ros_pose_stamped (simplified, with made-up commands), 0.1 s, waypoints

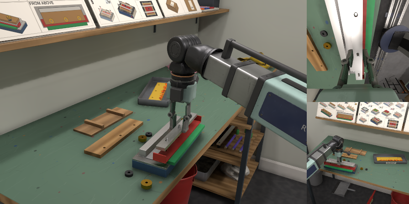R 574 -174 85, 0 0 -100, -100 -8 0, 26. Base. Camera 235 565 469, 47 -81 -36, -86 -51 3
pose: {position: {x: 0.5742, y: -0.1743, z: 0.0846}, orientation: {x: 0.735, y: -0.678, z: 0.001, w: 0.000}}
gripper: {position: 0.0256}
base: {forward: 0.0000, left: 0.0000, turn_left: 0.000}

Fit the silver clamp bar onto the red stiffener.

pose: {position: {x: 0.5742, y: -0.1743, z: 0.0787}, orientation: {x: 0.735, y: -0.678, z: -0.001, w: 0.000}}
gripper: {position: 0.0177}
base: {forward: 0.0000, left: 0.0002, turn_left: 0.000}
